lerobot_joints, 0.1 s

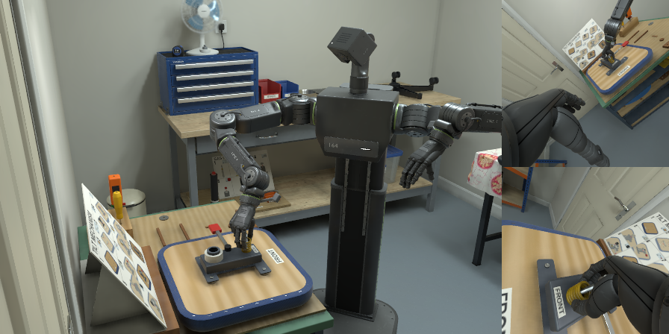R joints 86 50 -107 102 46 -56 76, 567 -219 138, -3 0 -100, 100 -9 -3, 26, tips 14 19 105, 19 57 105, 5 57 105, -9 36 47, -18 35 42. L joints 127 79 -109 123 105 -63 0, 430 252 369, 0 0 -100, -71 70 0, 81, tips 13 10 103, 18 -89 104, 3 -90 105, -11 -90 102, -24 -88 86. Torso joints 764. Base. Camera 1728 308 890, -85 -37 -36, -39 92 -1
{"right_j1.pos": 85.5, "right_j2.pos": 49.9, "right_j3.pos": -107.2, "right_j4.pos": 102.1, "right_j5.pos": 45.8, "right_j6.pos": -56.4, "right_j7.pos": 75.7, "right_grip.pos": 32, "right_thumb_x.pos": 13.6, "right_thumb_y.pos": 18.7, "right_thumb_z.pos": 104.5, "right_index_x.pos": 19.4, "right_index_y.pos": 56.7, "right_index_z.pos": 105.4, "right_middle_x.pos": 5.3, "right_middle_y.pos": 57.1, "right_middle_z.pos": 105.0, "right_ring_x.pos": -8.5, "right_ring_y.pos": 36.3, "right_ring_z.pos": 46.8, "right_little_x.pos": -18.2, "right_little_y.pos": 34.8, "right_little_z.pos": 42.4, "left_j1.pos": 126.9, "left_j2.pos": 79.1, "left_j3.pos": -109.5, "left_j4.pos": 123.2, "left_j5.pos": 105.1, "left_j6.pos": -63.5, "left_j7.pos": -0.4, "left_grip.pos": 100, "left_thumb_x.pos": 12.6, "left_thumb_y.pos": 10.3, "left_thumb_z.pos": 103.3, "left_index_x.pos": 17.7, "left_index_y.pos": -89.1, "left_index_z.pos": 104.2, "left_middle_x.pos": 3.3, "left_middle_y.pos": -89.6, "left_middle_z.pos": 105.2, "left_ring_x.pos": -10.5, "left_ring_y.pos": -90.1, "left_ring_z.pos": 102.1, "left_little_x.pos": -23.6, "left_little_y.pos": -87.9, "left_little_z.pos": 85.7, "t1.pos": 764.3, "forward.pos": 0.0, "left.pos": 0.0, "turn_left.pos": 0.0}

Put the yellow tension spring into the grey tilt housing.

{"right_j1.pos": 85.4, "right_j2.pos": 50.0, "right_j3.pos": -107.2, "right_j4.pos": 102.3, "right_j5.pos": 45.6, "right_j6.pos": -56.4, "right_j7.pos": 75.9, "right_grip.pos": 33, "right_thumb_x.pos": 14.6, "right_thumb_y.pos": 17.7, "right_thumb_z.pos": 104.5, "right_index_x.pos": 19.3, "right_index_y.pos": 57.7, "right_index_z.pos": 105.4, "right_middle_x.pos": 5.3, "right_middle_y.pos": 58.1, "right_middle_z.pos": 105.0, "right_ring_x.pos": -8.6, "right_ring_y.pos": 36.6, "right_ring_z.pos": 46.7, "right_little_x.pos": -17.6, "right_little_y.pos": 34.1, "right_little_z.pos": 43.1, "left_j1.pos": 126.9, "left_j2.pos": 79.1, "left_j3.pos": -109.5, "left_j4.pos": 123.2, "left_j5.pos": 105.1, "left_j6.pos": -63.5, "left_j7.pos": -0.3, "left_grip.pos": 100, "left_thumb_x.pos": 12.6, "left_thumb_y.pos": 10.3, "left_thumb_z.pos": 103.3, "left_index_x.pos": 17.7, "left_index_y.pos": -89.1, "left_index_z.pos": 104.2, "left_middle_x.pos": 3.3, "left_middle_y.pos": -89.6, "left_middle_z.pos": 105.2, "left_ring_x.pos": -10.5, "left_ring_y.pos": -90.1, "left_ring_z.pos": 102.1, "left_little_x.pos": -23.6, "left_little_y.pos": -87.9, "left_little_z.pos": 85.7, "t1.pos": 764.3, "forward.pos": 0.0, "left.pos": 0.0, "turn_left.pos": 0.0}
